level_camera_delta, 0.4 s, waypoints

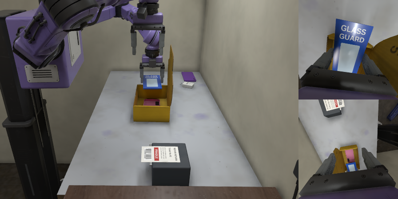R -3 213 830, 0 100 0, -100 0 1, 80. L 17 433 1129, 0 100 1, 100 0 3, 87. Base. Camera 548, 0 43 90, 100 -1 0

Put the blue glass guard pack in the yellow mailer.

R500500500500500501500 L499535411499501500498 B500500500
